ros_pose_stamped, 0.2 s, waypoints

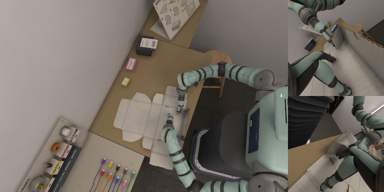R 438 -149 856, 8 -12 -99, -8 99 -13, 81, tips 13 -10 103, 18 88 105, 3 89 105. L 472 -11 833, 0 -3 -100, -17 98 -3, 81, tips 13 11 102, 17 -88 105, 4 -90 105. Base. Camera 480 263 1977, 16 -34 -93, -97 -25 -8
right_pose: {position: {x: 0.4379, y: -0.1490, z: 0.8559}, orientation: {x: -0.044, y: 0.996, z: -0.063, w: 0.037}}
right_gripper: {position: 0.0806}
right_thumb: {thumb_x: 0.0130, thumb_y: -0.0101, thumb_z: 0.1034}
right_index: {index_x: 0.0175, index_y: 0.0882, index_z: 0.1045}
right_middle: {middle_x: 0.0031, middle_y: 0.0892, middle_z: 0.1048}
left_pose: {position: {x: 0.4720, y: -0.0106, z: 0.8327}, orientation: {x: -0.085, y: 0.996, z: -0.016, w: 0.000}}
left_gripper: {position: 0.0806}
left_thumb: {thumb_x: 0.0131, thumb_y: 0.0105, thumb_z: 0.1023}
left_index: {index_x: 0.0172, index_y: -0.0881, index_z: 0.1045}
left_middle: {middle_x: 0.0037, middle_y: -0.0898, middle_z: 0.1050}
base: {forward: 0.0000, left: 0.0000, turn_left: 0.000}

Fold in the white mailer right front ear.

right_pose: {position: {x: 0.4319, y: -0.1311, z: 0.8514}, orientation: {x: -0.102, y: 0.993, z: -0.060, w: 0.015}}
right_thumb: {thumb_x: 0.0131, thumb_y: -0.0103, thumb_z: 0.1036}
right_index: {index_x: 0.0176, index_y: 0.0895, index_z: 0.1042}
right_middle: {middle_x: 0.0033, middle_y: 0.0893, middle_z: 0.1046}
left_pose: {position: {x: 0.4719, y: -0.0107, z: 0.8224}, orientation: {x: -0.083, y: 0.996, z: -0.012, w: -0.003}}
left_gripper: {position: 0.0719}
left_thumb: {thumb_x: 0.0116, thumb_y: 0.0049, thumb_z: 0.1033}
left_index: {index_x: 0.0174, index_y: -0.0895, index_z: 0.1038}
left_middle: {middle_x: 0.0037, middle_y: -0.0898, middle_z: 0.1070}
base: {forward: 0.0001, left: 0.0000, turn_left: 0.000}
